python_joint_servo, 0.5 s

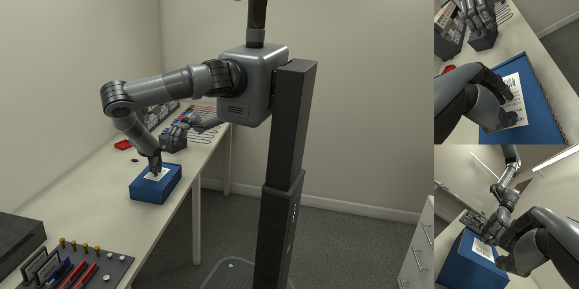R joints 17 31 -35 57 -51 78 61, 461 -88 146, -5 71 -70, -5 70 71, 18, tips 16 29 124, 25 64 125, 6 64 125, -14 64 121. L joints 66 60 -117 110 35 -10 37, 429 107 102, -10 3 -99, -41 91 7, 21, tips 17 -29 123, 25 -65 124, 6 -68 125, -14 -66 121. Torso joints 821. Base. Camera -387 1095 865, 42 -79 -45, -88 -47 2
right.servo_j([0.291, 0.541, -0.610, 0.994, -0.888, 1.362, 1.060])
right.gripper.move(0.018)
right.move_thumb(0.016, 0.029, 0.124)
right.move_index(0.025, 0.064, 0.125)
right.move_middle(0.006, 0.064, 0.125)
right.move_ring(-0.014, 0.064, 0.121)
left.servo_j([1.160, 1.042, -2.035, 1.913, 0.612, -0.171, 0.649])
left.gripper.move(0.021)
left.move_thumb(0.017, -0.029, 0.123)
left.move_index(0.025, -0.065, 0.124)
left.move_middle(0.006, -0.068, 0.125)
left.move_ring(-0.014, -0.066, 0.121)
torso.move(0.821)
base.move(0.000, 0.000, 0.000)

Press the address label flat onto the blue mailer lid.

right.servo_j([0.295, 0.538, -0.611, 0.985, -0.888, 1.364, 1.057])
right.move_middle(0.006, 0.064, 0.124)
left.servo_j([1.108, 1.001, -2.007, 1.855, 0.596, -0.167, 0.646])
left.gripper.move(0.020)
left.move_index(0.025, -0.066, 0.124)
left.move_middle(0.006, -0.065, 0.125)
base.move(0.000, 0.000, 0.001)
